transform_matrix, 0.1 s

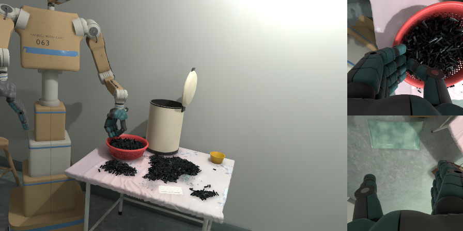R 662 -241 1044, 0 0 -100, 0 100 0, 156, tips 0 -96 181, 43 93 184, 14 93 184, -14 93 184, -43 93 184. L 266 385 812, -4 -3 -100, 76 65 -5, 0, tips 0 16 179, 43 -8 183, 14 -8 183, -14 -8 183, -43 -8 183. Camera 1938 -162 1472, -83 48 -27, 47 87 13
right matrix: -1.000 -0.001 -0.003 0.662 -0.001 1.000 -0.003 -0.241 0.003 -0.003 -1.000 1.044; gripper: 0.156; thumb: 0.000 -0.096 0.181; index: 0.043 0.093 0.184; middle: 0.014 0.093 0.184; ring: -0.014 0.093 0.184; little: -0.043 0.093 0.184
left matrix: -0.654 0.755 -0.041 0.266 0.757 0.653 -0.028 0.385 0.006 -0.050 -0.999 0.812; gripper: 0.000; thumb: 0.000 0.016 0.179; index: 0.043 -0.008 0.183; middle: 0.014 -0.008 0.183; ring: -0.014 -0.008 0.183; little: -0.043 -0.008 0.183

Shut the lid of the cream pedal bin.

right matrix: -1.000 -0.001 -0.003 0.662 -0.001 1.000 -0.004 -0.241 0.003 -0.004 -1.000 1.044
left matrix: -0.653 0.756 -0.041 0.283 0.757 0.653 -0.029 0.400 0.005 -0.050 -0.999 0.816; thumb: 0.000 0.011 0.177; index: 0.043 -0.006 0.182; middle: 0.014 -0.006 0.182; ring: -0.014 -0.006 0.182; little: -0.043 -0.006 0.182
